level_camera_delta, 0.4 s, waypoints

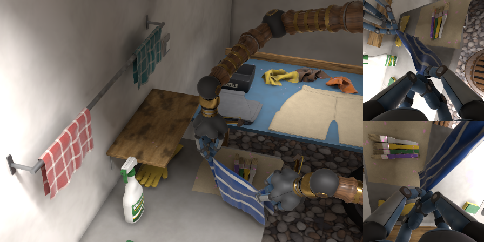R 97 1097 1287, 5 100 -7, -81 0 -59, 0, tips 0 -3 174, -25 0 111, 8 13 180, 18 0 144. L 262 1097 1081, -46 70 55, 80 7 59, 0, tips 0 5 175, -27 0 110, 0 -13 180, 12 0 139. Base. Camera 2206, -1 59 81, 100 1 0

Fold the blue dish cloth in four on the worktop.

R502516498503491502500t500502499i499500503m499496498r508500490 L510516504503492494500t500497498i501500504m500508496r505500490 B500500500
